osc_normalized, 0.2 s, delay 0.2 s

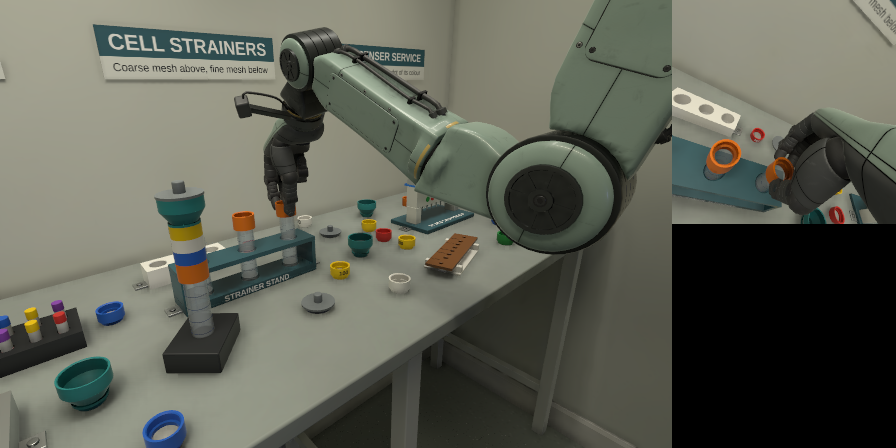R 619 -137 137, 0 0 -100, 82 -57 0, 26, tips 20 35 148, 31 80 150, 8 80 149, -14 52 67. Base. Camera 186 356 320, 52 -79 -33, -84 -54 -3

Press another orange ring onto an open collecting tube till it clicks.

[0.004, -0.002, -0.065, 0.000, 0.000, 0.000, 0.80, 0.000, 0.000, 0.000, 0.000, 0.000, 0.000, 0.000, 0.000, 0.000, 0.000, 0.000, 0.000, 0.000, 0.000, 0.000]
